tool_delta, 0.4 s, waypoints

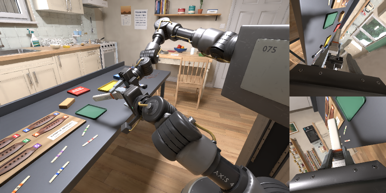R -127 263 552, -63 45 -63, 41 89 23, 31. L -76 235 468, -58 19 79, -43 -90 -11, 57. Camera 401, 1 44 90, 100 -2 0

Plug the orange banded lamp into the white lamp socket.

R544533460482500470470 L500499487500500500500
